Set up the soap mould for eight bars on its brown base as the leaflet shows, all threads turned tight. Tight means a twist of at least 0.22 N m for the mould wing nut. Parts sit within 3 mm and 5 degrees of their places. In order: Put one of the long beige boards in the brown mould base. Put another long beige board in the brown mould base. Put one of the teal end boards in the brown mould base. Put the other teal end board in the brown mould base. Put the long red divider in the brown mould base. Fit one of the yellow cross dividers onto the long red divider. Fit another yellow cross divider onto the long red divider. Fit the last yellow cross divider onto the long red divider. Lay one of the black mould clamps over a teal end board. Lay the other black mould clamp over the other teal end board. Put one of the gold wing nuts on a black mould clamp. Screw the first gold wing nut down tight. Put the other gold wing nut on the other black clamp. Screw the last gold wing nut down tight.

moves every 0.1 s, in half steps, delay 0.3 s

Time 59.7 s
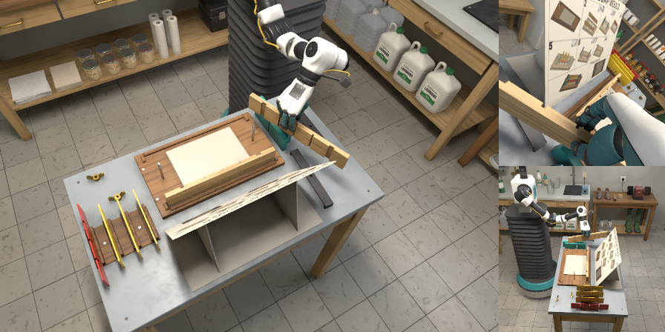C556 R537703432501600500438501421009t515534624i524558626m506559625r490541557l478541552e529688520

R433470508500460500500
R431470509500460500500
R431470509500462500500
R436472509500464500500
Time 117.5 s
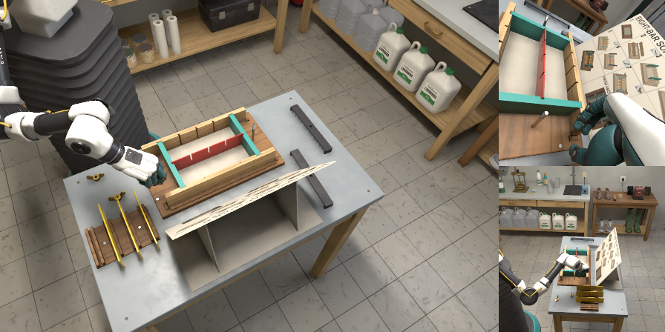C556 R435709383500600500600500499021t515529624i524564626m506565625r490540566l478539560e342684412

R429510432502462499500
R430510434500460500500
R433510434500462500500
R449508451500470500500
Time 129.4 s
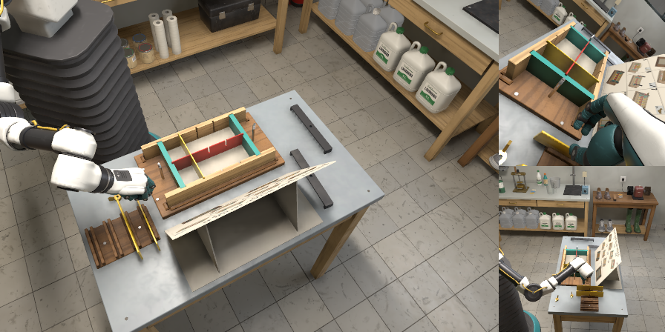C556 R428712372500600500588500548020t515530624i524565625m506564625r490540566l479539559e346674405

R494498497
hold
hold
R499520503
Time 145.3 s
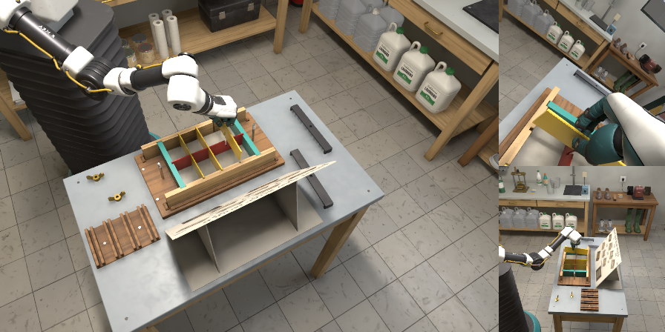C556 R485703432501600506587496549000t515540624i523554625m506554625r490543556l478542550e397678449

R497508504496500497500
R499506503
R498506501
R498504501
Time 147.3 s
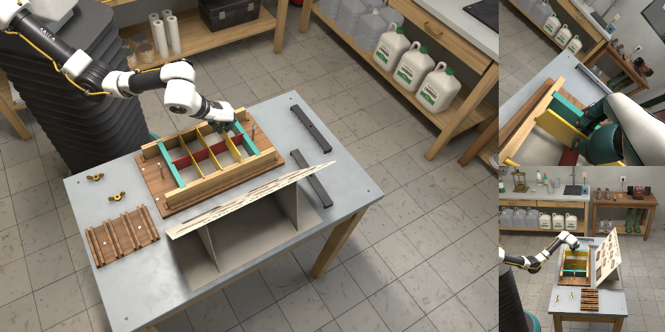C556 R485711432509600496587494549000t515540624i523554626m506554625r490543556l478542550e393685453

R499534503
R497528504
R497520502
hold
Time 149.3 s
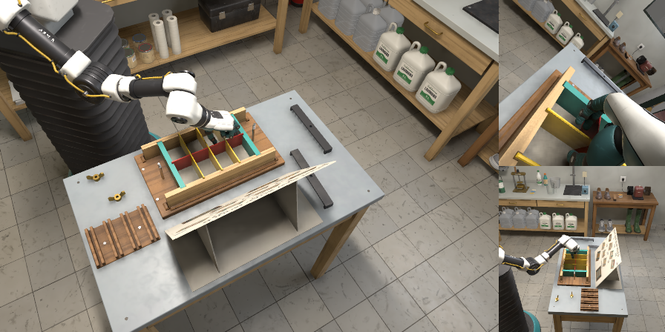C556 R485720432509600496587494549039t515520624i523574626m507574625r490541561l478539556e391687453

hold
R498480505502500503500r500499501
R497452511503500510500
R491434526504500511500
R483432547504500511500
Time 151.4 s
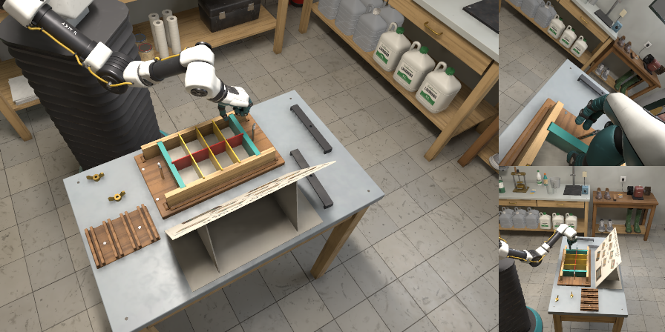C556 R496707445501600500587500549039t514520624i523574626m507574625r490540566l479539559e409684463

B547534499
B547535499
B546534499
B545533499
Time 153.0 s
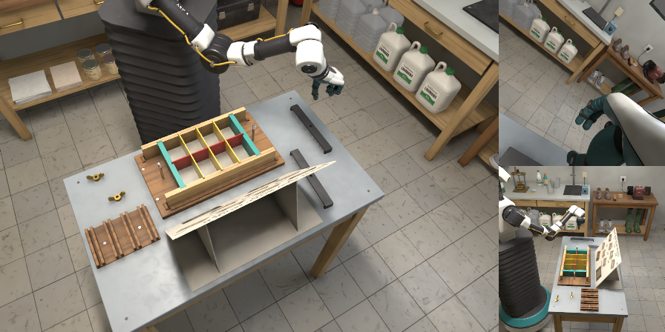C556 R567708470500600500588500548039t514520624i523574626m507574625r490540566l479539559e479685488

hold
hold
hold
hold
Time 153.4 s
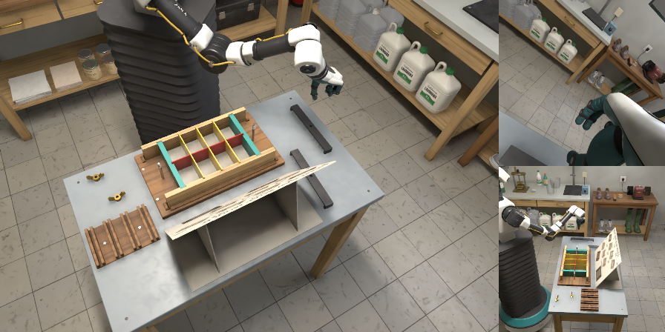C556 R566707470500600500588500548039t514520624i523574626m507574625r490540566l479539559e479685488

hold
R484530477
R471564449500502500500
R463584434
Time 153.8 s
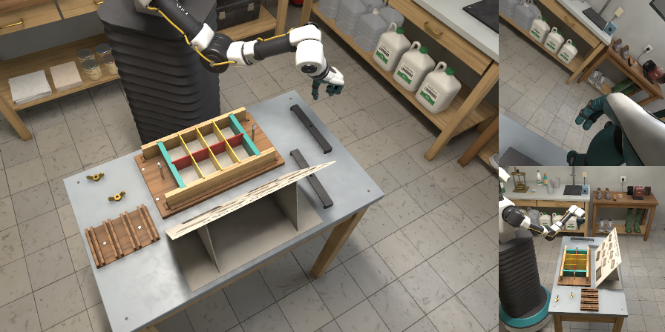C556 R566707470500600500588500548039t514520624i523574626m507574625r490540566l479539559e479685489

R466576436
R478548462
R490518487
hold
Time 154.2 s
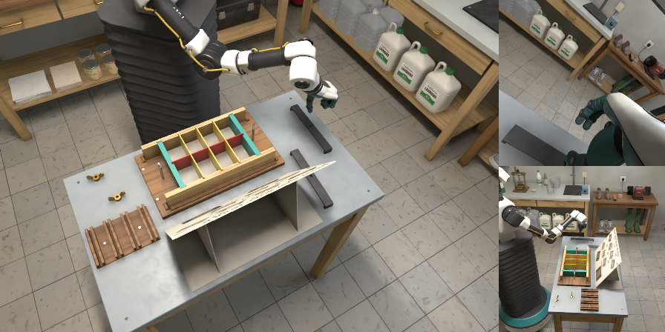C556 R562718461500600500588500547039t514520624i523574626m507574625r490540566l479539559e473688483

hold
hold
R498512501
R501530502
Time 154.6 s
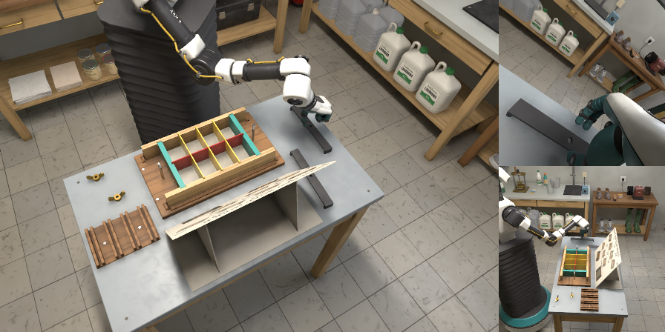C556 R559725456500600500588500547039t514520624i523574626m507574625r490540566l479539559e470689479

R499536503
R500530504
R499516503500500500500
hold
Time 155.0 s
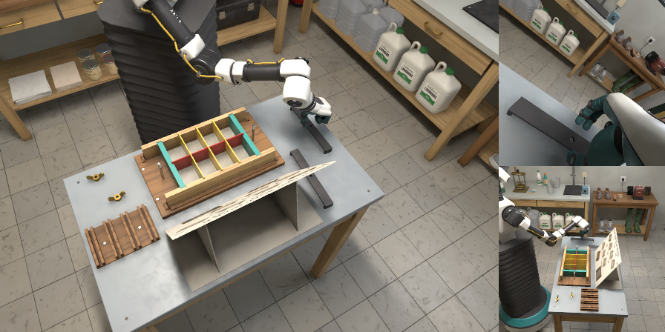C556 R559728456500600500588500547039t514520624i523574626m507574625r490540566l479539559e470689479

R498496501
hold
hold
Rt501505500i500494500m500495500
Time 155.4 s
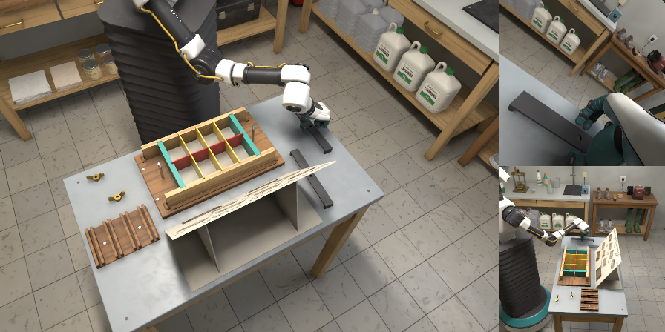C556 R560732456500600500588500547039t514520624i523574626m507574625r490540566l479539559e470690480

hold
Ri500494500m500495500
Rt500504500i500494500m500495500
Rt500504500i500494500m500495500
Ri500499500m500495500
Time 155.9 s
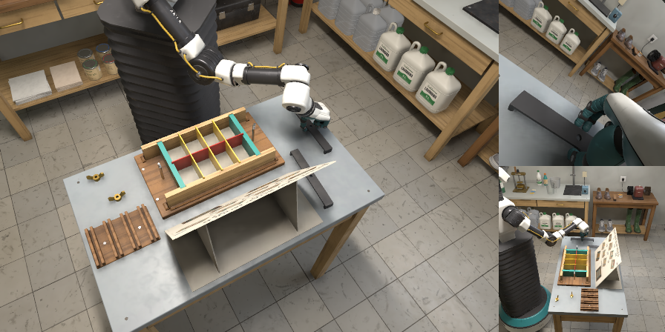C556 R560732456500600500588500547031t515524624i524569626m506570625r490540566l479539559e470690480

Rt500502499i500497499m500499499
Rt501509498i499494498m500497498r500500498l500500499
Rt501515496i499491497m499494497r500500497l500500497
Rt501517495i499490497m499492497l501500497
R491482500r500500497
R477456497r500500497l501501497
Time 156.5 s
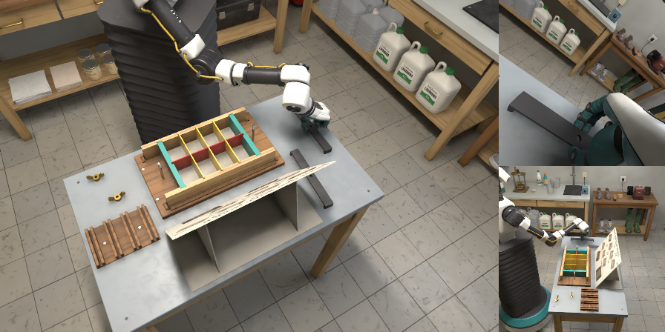C556 R560732456500600500588500547025t515526624i524566626m507566625r490540566l479539559e470690480

R456434491
R431426484500498500500t502516496r500500497
R414430477r500500497l500500498
R405432473500496500500
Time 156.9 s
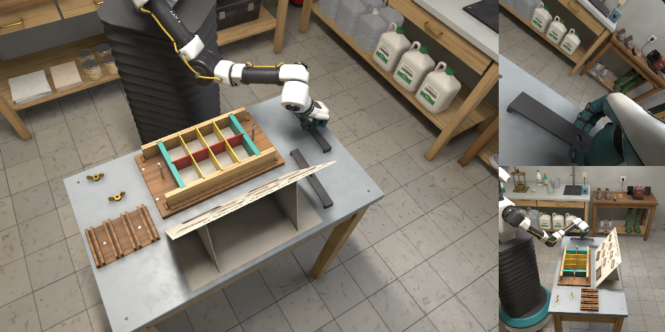C556 R558730456500600500588500547023t515527624i524565625m506566625r490540562l479539556e468691479

R402438473
R399440472r500501498l500501499
R400444469501498502500
R402452468
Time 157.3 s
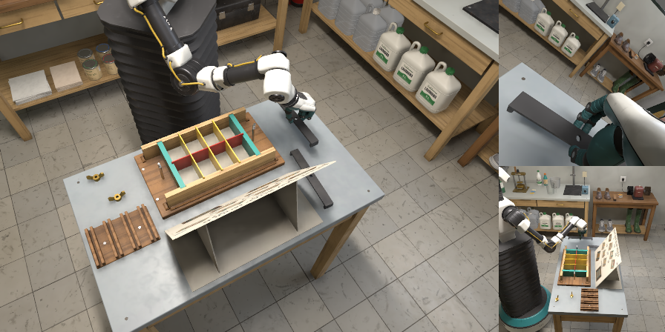C556 R542716451501600500588500548023t515527624i524565625m506566625r490540559l479540553e455695470

R408470467r499501499l500501499
R418498468
R437516474
R464512486r500502499
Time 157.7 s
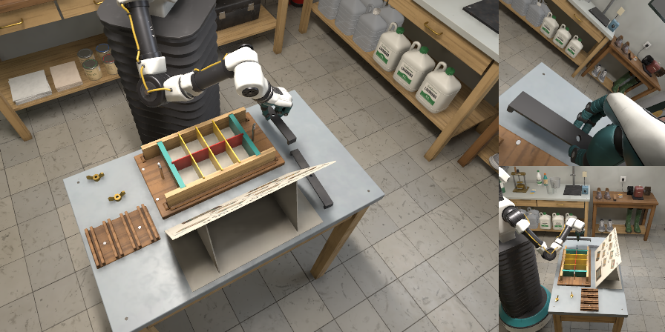C556 R522706445500600499587500549023t515527624i524565625m506566625r491541557l479541552e433690451

hold
R501496502
hold
hold
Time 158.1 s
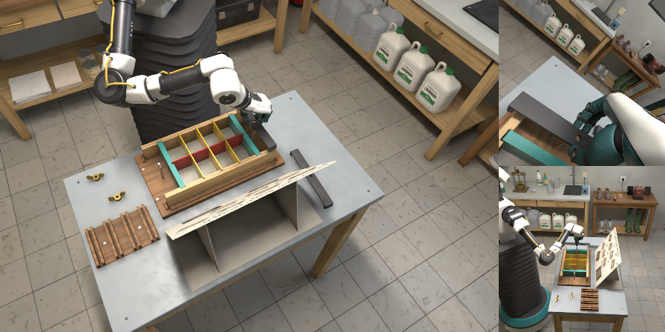C556 R509708439500600500587500549023t515527624i524565625m506565625r490542556l478541551e413676438

hold
R501500502499502503500
R502506503497504504500
R502508503
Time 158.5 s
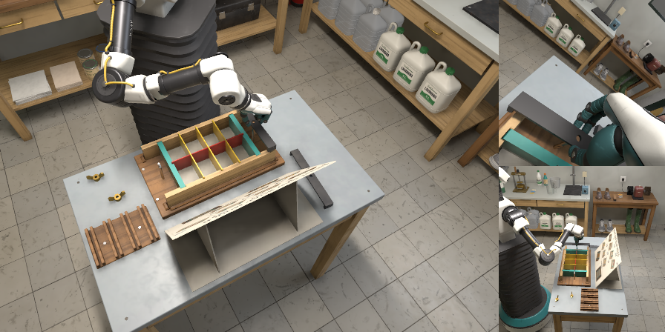C556 R509708439500600500587500549023t515527624i524565625m506565625r490543556l478541551e412675438

R502508503
R501508502
R499508503
R499504503
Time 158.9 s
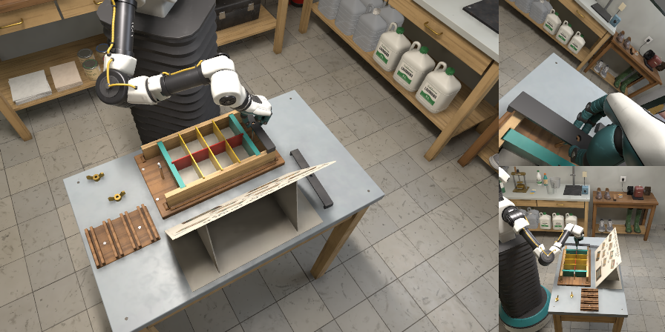C556 R509710439498600500588502548023t515527624i524565625m506565625r490543556l478541551e414678440

hold
hold
hold
hold
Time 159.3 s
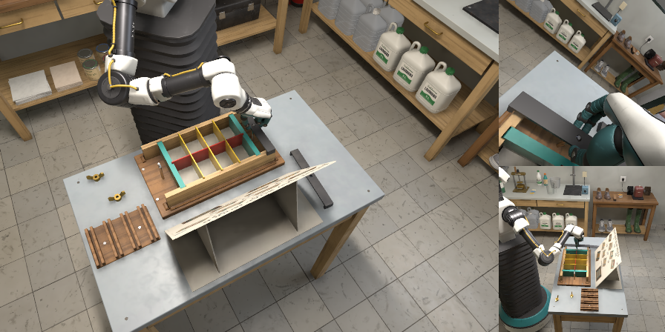C556 R509713439498600499588502548023t515527624i524565625m506565625r490543556l478541551e414680441

R501502502
R499508503
R499512503
R499510503
R501510502
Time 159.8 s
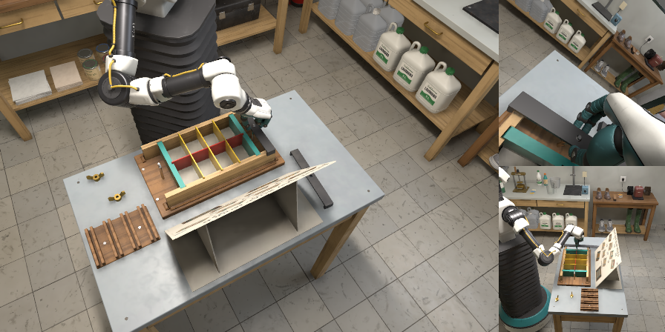C556 R509714439498600499588502548023t515527624i524565625m506565625r490543556l478541551e414680441

R499508503
hold
hold
hold
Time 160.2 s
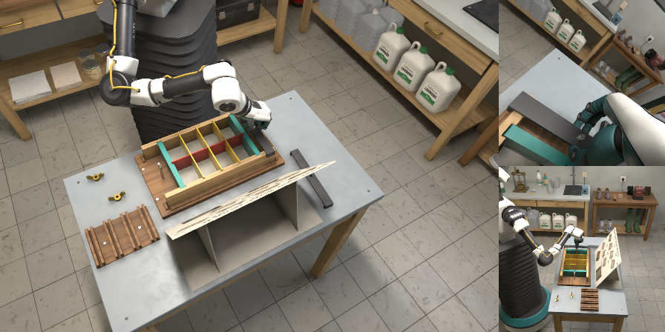C556 R509716439499600499588502548023t515527624i524564625m506565624r490543556l478541551e414682443

hold
hold
R501498502t501509498i499495499m500497499
Rt501500500i500499500m500499500
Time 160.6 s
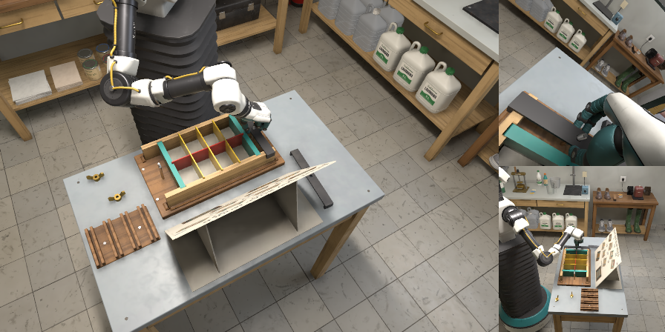C556 R509717439498600499588502548023t515527624i524565625m506565625r490543556l478541551e414683443

Rt500498500i500502500m500502500
Rt500496500i500504500m500504500
Rt500496500i500504500m500504500
hold
Rt500495500
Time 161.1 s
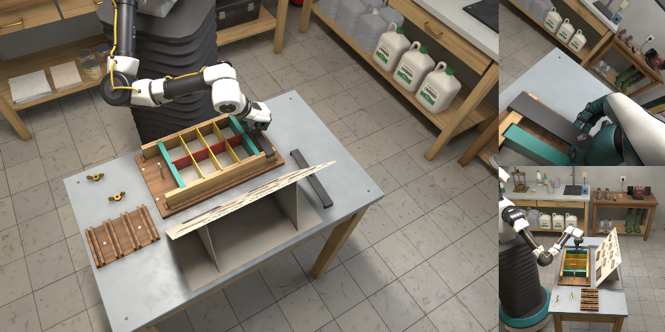C556 R510717439498600499588502548025t515526624i524566626m506566625r490543556l478541551e414683443

Rt499494501
hold
R498496501t499493501
R498480501t499492501
R500452500
R517438493501498497500t500493500
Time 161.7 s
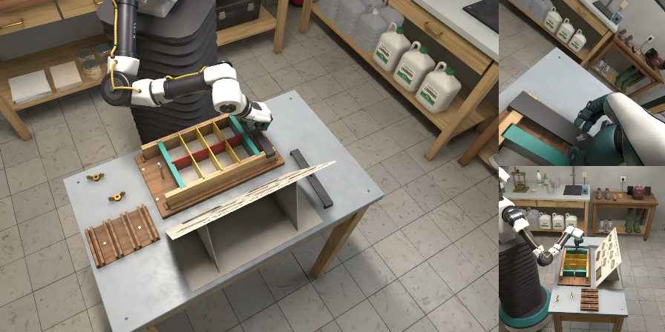C556 R510717439498600499588502548030t516525624i524570626m506570625r490543556l478541551e414683444

R542444485t500501500i500501500r500498504l500500502
R569474475501498497500t500504500m500501500l500499503
R584508469t500505500r500498507l501498506
R587532467500498500500
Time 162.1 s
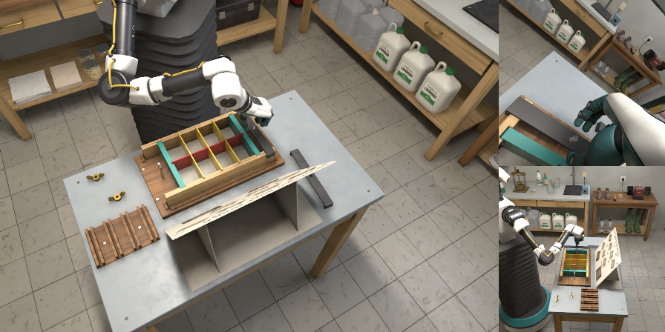C556 R510710438499600499588501548037t515518625i524570626m506570625r490543556l478541551e415679440

R587540467500496500500l500500503
R585540463r500500502l500500502
R583542460497502499500r500500502l500500502
R575544458497508499500r500500502
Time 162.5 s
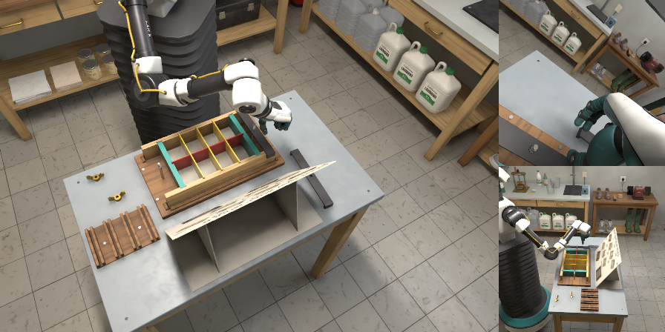C556 R526710432500600501587500549034t515522625i524571626m506571625r490541562l479540556e437686448

R565546452497516499500
R548540455497518499500
R524522473
hold
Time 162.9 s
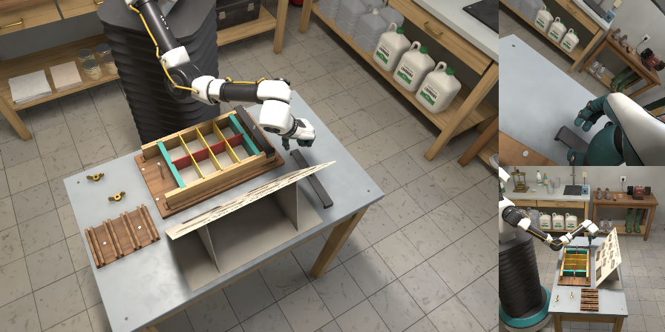C556 R543719424500600501587500549034t515522625i524571626m506571625r490541565l479540559e460682455

Rr500499501
R497496502
R499498503t500498500i499503500m500503500
R499512503
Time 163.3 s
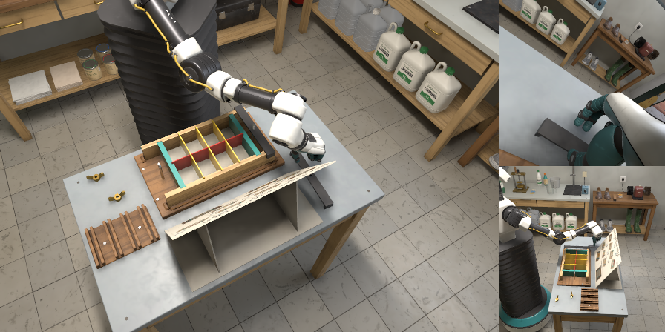C556 R550725418499600501591500542034t515522624i524571626m506571625r490541565l479540559e468675456

R499526503499500498500t500498500
R497532502i500501500
R497530502
R497518502
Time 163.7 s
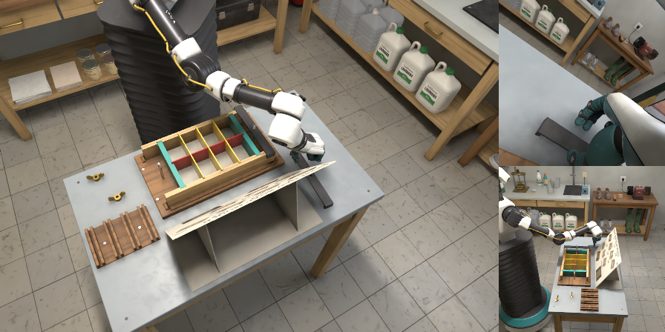C556 R549726418500600500591500542037t515521625i524573626m506573625r490540566l479540559e468676456

R499506503
hold
hold
hold
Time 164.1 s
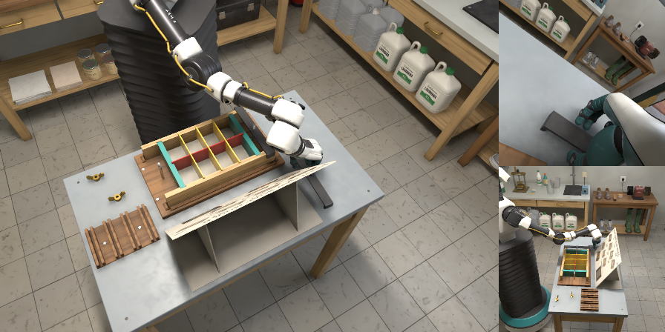C556 R549732418500600500591500542039t515520624i523574626m506574625r490540566l479540559e469676457

hold
hold
R497494504
R496494505
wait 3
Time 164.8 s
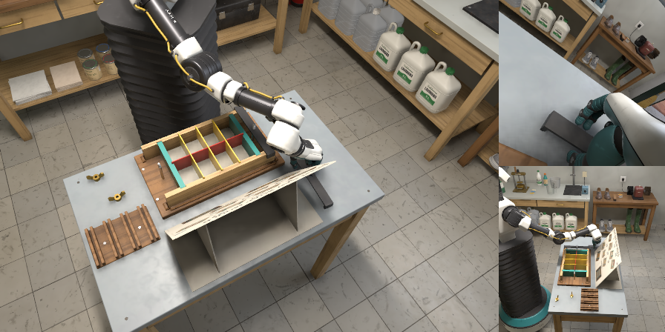C556 R549732418501600500591500542039t515520624i523574626m506574625r490540566l479540559e469676457

Rt500506500i500494500m500495500
hold
Ri500494500
Rt500505500i500494500m500495500
Rt500504500i500496500m500495500
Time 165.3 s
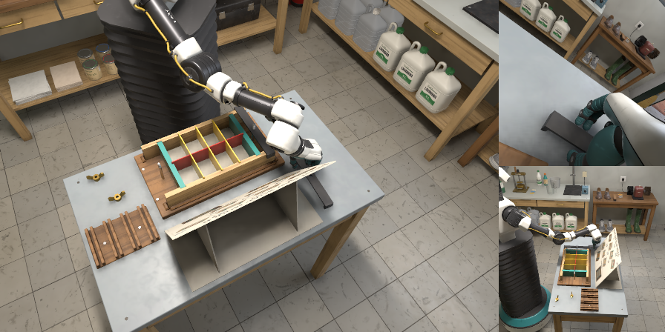C556 R549732418500600500591500542034t515523625i524571626m506572625r490540566l479540559e469676457

Rt500504500i500499499m500495500
Rt500503499i500497499m500500499
Rt501507498i499494499m500498499r500501498l500500499
Rt501512497i499492499m500496498r500500497l500500497
Rt501512497i499492498m500495498l501500497
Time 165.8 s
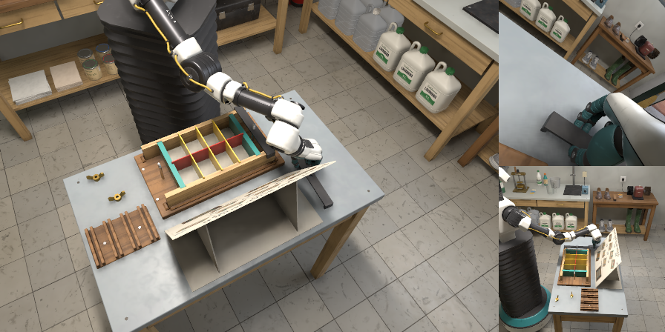C556 R549732418501600500591500542025t515527625i524567626m506567626r490540566l479540559e469676457

R495496507t501512497i499492498m500494498r500500497
R489496522r500500497l501501498
R482496538l500501498
R478496547m500495499r500500497l500500498
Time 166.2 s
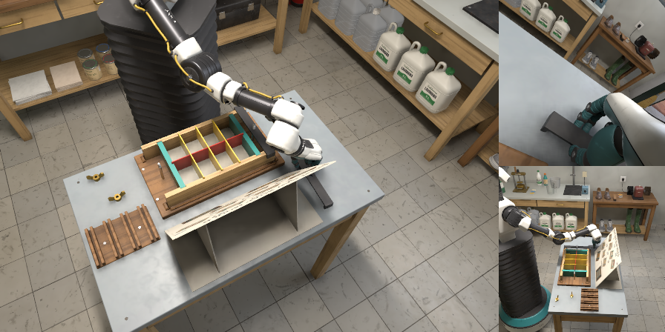C556 R549732418501600500591500542024t515528624i524566626m506567625r490540563l479540556e469676457

R477496545r500500497l500500498
R479496544
R484496537r500501497l500501498
R490496524
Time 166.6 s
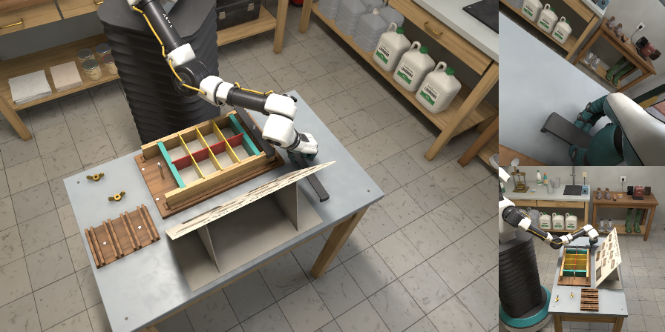C556 R546732424501600500591500542024t515528624i524566626m507567625r490540560l479540554e462683459

hold
hold
Rt502512497r499501499l500501499
hold
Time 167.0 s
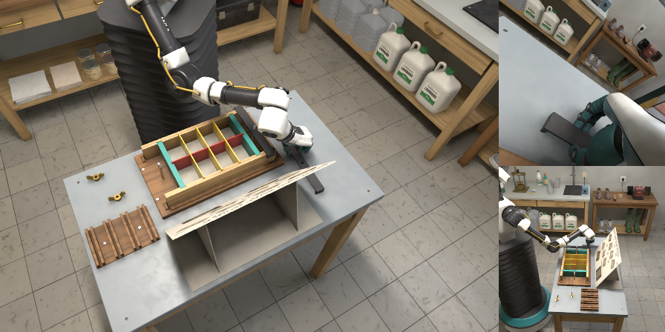C556 R543732430501600500591500542024t515528624i524566626m507567625r490541557l478541552e456689462

hold
Rr500502499
R501496502
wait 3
Rt501507498i500496499m500497499
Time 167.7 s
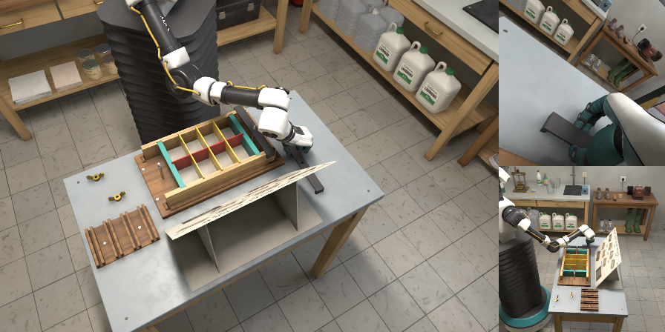C556 R543732430500600500591500542024t515527624i524566626m507566625r490543556l478542551e457689462

Rt500501500i500499500m500499500
Rt500498500i500502500m500502500
Rt500497500i500504500m500504500
Rt500493500i500509500m500508500r500499501l500499501
Rt500493500m500506500r500499502
Rt500496500i500504500r500498506l500499504
Rr500499504l501497505
Rr500498504l501498506
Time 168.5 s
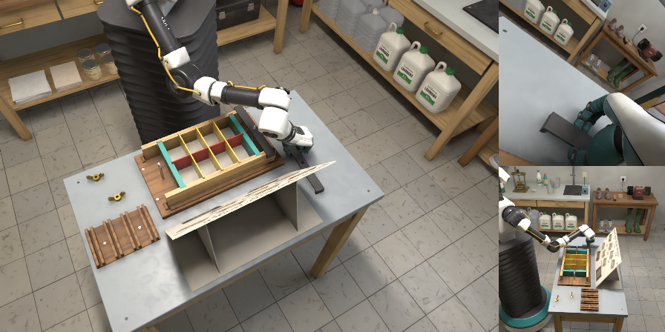C556 R544732430501600500591499542032t515523625i524570626m507570625r490543556l478542551e457689462

Rr500499505
R502496492l500501503
R513496470l500500502
R523496451498498501500r500500502
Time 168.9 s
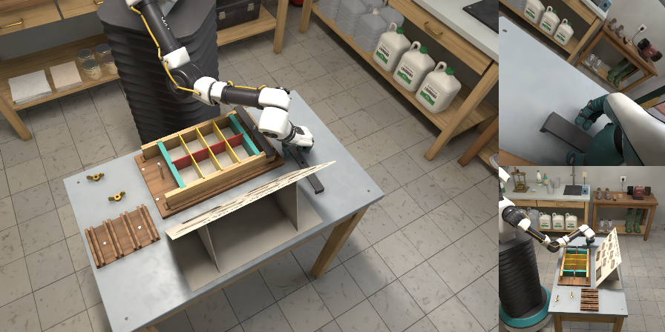C556 R544732430501600500591500542040t515519625i524574626m507574625r490541561l478539556e457689462

R529496442
R524496450
R512494473499498498500
hold
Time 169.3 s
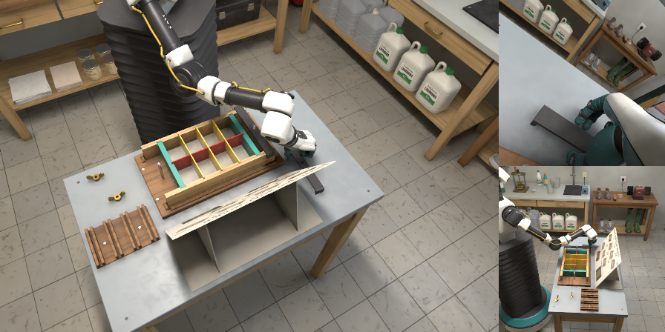C556 R546732425500600500591500542040t515519625i524574626m507574625r490540565l478539559e462684460

hold
hold
hold
hold
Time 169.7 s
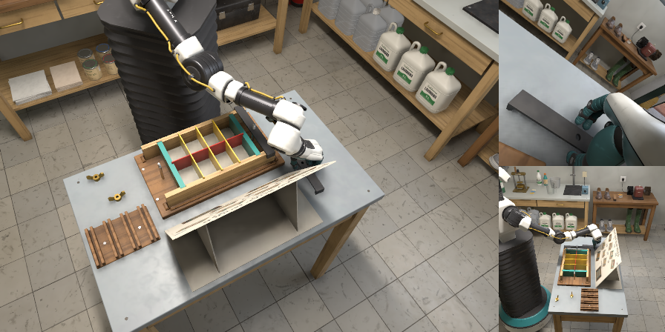C556 R550732417500600500590500544040t515519625i524574626m507574625r490540566l478539560e470675457

hold
hold
R497496504
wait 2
Rt500503500i500495500m500497500
Rt500506500i500493500m500495500
Ri500493500m500495500
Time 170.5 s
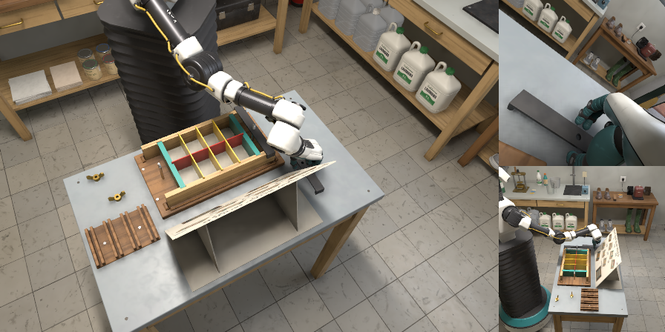C556 R549733418501600499590500544040t515519625i524574626m507574625r490540566l478539560e470675457

Rt500505500i500492500m500495500
Rt500505500i500492499m500495500
Rt500505500i500498499m500495500
Rt500500499m500495500
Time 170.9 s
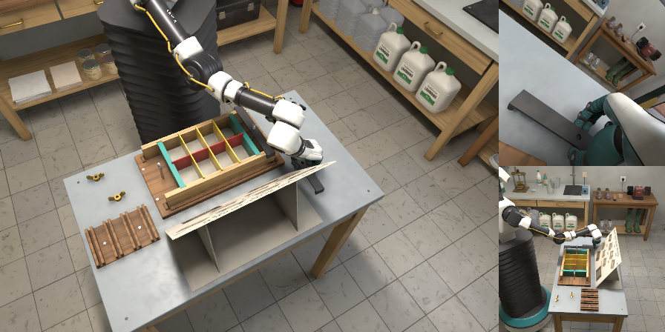C556 R550733418501600500590500544029t515525625i524568626m507569625r490540566l478539560e470675457

Rt500504499i499495499m500499499
Rt501511497i499491498m499496498r500501498l501500499
Rt501518496i498489498m499494497r500500497l501500497
Rt502520495i498488497m499492497
R499476507500506500500r500500497
